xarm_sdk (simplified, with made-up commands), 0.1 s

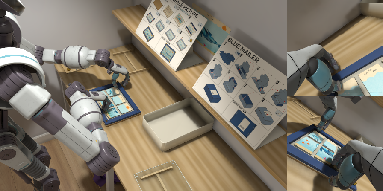R 441 2 54, 9 -1 -100, 100 -2 9, 36, tips 21 30 154, 34 87 155, 9 86 155. L 648 149 56, -5 0 -100, -100 2 5, 36, tips 22 -29 153, 34 -85 155, 9 -86 155. Base. Camera -12 -1177 1342, 39 62 -68, 87 -50 5
right.set_servo_cartesian([440.8, 2.3, 53.9, 174.8, 0.4, 88.5])
right.set_gripper_position(254)
right.move_thumb(21.5, 30.3, 153.6)
right.move_index(33.6, 87.1, 154.9)
right.move_middle(9.0, 85.5, 154.6)
left.set_servo_cartesian([647.7, 148.6, 56.0, 177.2, 0.2, -90.9])
left.set_gripper_position(258)
left.move_thumb(21.7, -29.1, 153.5)
left.move_index(33.8, -85.5, 154.6)
left.move_middle(9.4, -85.8, 154.6)
base.move(0.0, 0.0, 0.0)

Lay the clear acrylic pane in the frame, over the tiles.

right.set_servo_cartesian([439.8, 2.6, 70.9, 174.9, 0.4, 88.6])
right.set_gripper_position(250)
right.move_thumb(20.8, 29.9, 153.6)
right.move_index(33.8, 85.1, 154.6)
right.move_middle(9.1, 86.2, 154.5)
left.set_servo_cartesian([646.7, 148.9, 72.1, 177.1, 0.2, -90.9])
left.set_gripper_position(253)
left.move_thumb(21.5, -30.2, 153.4)
left.move_index(34.0, -86.0, 154.6)
left.move_middle(9.4, -85.7, 154.6)
